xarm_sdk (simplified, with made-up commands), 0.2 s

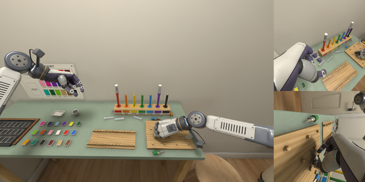R 550 -110 28, 61 31 -73, -46 89 0, 12, tips 15 28 124, 15 66 126, 6 43 74, -10 40 66, -22 39 60. L 585 279 262, -26 -56 -78, -95 31 8, 13, tips 15 -27 124, 15 -66 126, 6 -43 74, -10 -40 66, -21 -39 60. Base. Camera 139 1 558, 84 1 -55, 1 -100 0
right.set_servo_cartesian([549.8, -109.5, 28.4, -179.8, 42.8, -152.6])
right.set_gripper_position(108)
right.move_thumb(15.1, 27.6, 124.4)
right.move_index(14.9, 66.5, 125.6)
right.move_middle(6.1, 43.1, 73.9)
right.move_ring(-9.8, 40.1, 66.0)
right.move_little(-21.6, 38.7, 59.9)
left.set_servo_cartesian([585.2, 279.4, 262.0, 173.8, -37.9, -104.3])
left.set_gripper_position(115)
left.move_thumb(15.4, -26.7, 124.4)
left.move_index(15.3, -66.4, 125.7)
left.move_middle(6.2, -43.0, 74.1)
left.move_ring(-9.6, -39.9, 65.8)
left.move_little(-21.0, -38.7, 60.0)
base.move(0.0, 0.0, 0.0)

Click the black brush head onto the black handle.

right.set_servo_cartesian([551.0, -109.6, 22.5, -179.8, 43.3, -153.3])
right.set_gripper_position(39)
right.move_thumb(15.1, 32.6, 124.4)
right.move_index(15.9, 60.5, 125.6)
right.move_middle(6.0, 43.2, 73.9)
right.move_ring(-9.8, 40.5, 65.8)
right.move_little(-21.4, 38.6, 60.0)
left.set_servo_cartesian([585.2, 279.7, 261.7, 173.8, -37.9, -104.3])
left.set_gripper_position(116)
left.move_thumb(15.4, -26.1, 124.4)
left.move_index(15.2, -66.1, 125.7)
left.move_middle(6.1, -43.2, 74.3)
left.move_ring(-9.7, -39.9, 65.7)
left.move_little(-20.8, -38.6, 60.0)
base.move(0.2, 0.0, 0.0)
